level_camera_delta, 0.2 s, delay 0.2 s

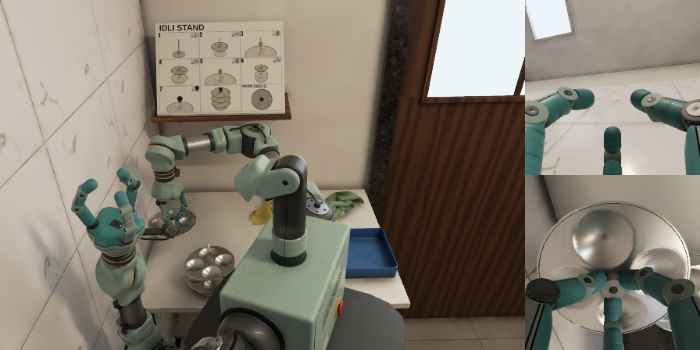R -298 788 1072, 0 100 1, 79 1 -62, 15, tips 0 -15 146, 14 7 146, -14 8 145. L -240 349 558, 19 -96 -22, 35 -15 93, 40, tips 0 28 146, 24 -14 147, -24 -14 146. Base. Camera 959, -1 51 86, 100 2 0

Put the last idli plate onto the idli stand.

R505469398500483500486t500514493i481489488m519489488 L500500500500500500501t500500501i500500500m500500500 B500500500
